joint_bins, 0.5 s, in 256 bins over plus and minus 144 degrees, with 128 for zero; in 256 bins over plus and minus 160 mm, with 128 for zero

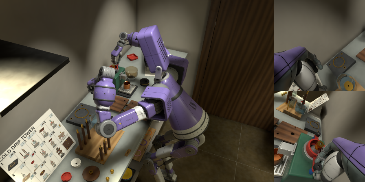R joints 123 56 -86 62 121 -80 -65, 584 -335 215, 0 -1 -100, 34 94 -1, 16, tips 15 32 124, 24 64 125, 6 62 125, -10 40 66. L joints 108 60 -25 125 85 -114 44, 419 251 384, 0 0 -100, -99 15 0, 43, tips 15 -18 124, 24 -75 126, 6 -76 125, -10 -40 66. Torso joints 368. Base. Camera -230 1179 1313, 30 -71 -64, -92 -39 1

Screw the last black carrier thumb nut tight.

133 138 121 154 96 145 195 1 130 143 120 127 119 125 127 120 124 128 128 124 127 128 128 128 128 128 128 112 128 128 128 128 128 128 128 128 128 128 128 128 129 128 128 128
